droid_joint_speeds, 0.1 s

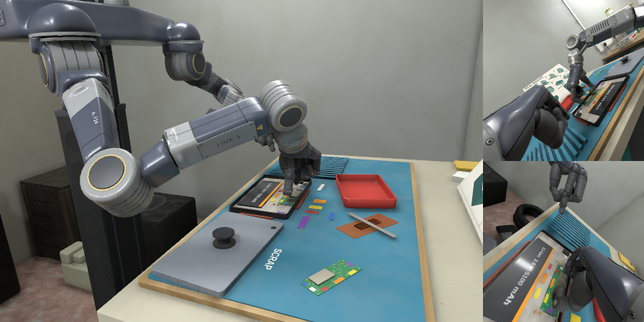R joints 27 54 -58 79 78 -84 -52, 495 -41 863, 0 3 -100, 0 100 3, 23, tips 16 20 106, 17 73 107, 6 44 74, -10 40 65, -21 39 59. L joints 86 64 -124 133 -14 -25 65, 404 88 925, 50 -35 -79, -64 45 -61, 0, tips 21 -44 80, 17 -47 124, 6 -44 75, -10 -40 66, -22 -39 60. Torso joints 527. Base. Camera 683 -716 1140, -40 87 -28, 91 40 -5

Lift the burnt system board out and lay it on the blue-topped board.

[0.00, 0.00, 0.00, 0.00, 0.00, 0.00, 0.00, 0.80, 0.000, 0.011, -0.003, 0.000, 0.000, 0.000, 0.000, 0.000, 0.000, 0.000, 0.000, 0.000, 0.000, 0.000, 0.000, 0.00, 0.00, 0.00, 0.00, 0.00, 0.00, 0.00, 1.00, 0.000, 0.000, 0.000, 0.000, 0.000, 0.000, 0.000, 0.000, 0.000, 0.000, 0.000, 0.000, 0.000, 0.000, 0.000, 0.000, 0.000, 0.000, 0.00]
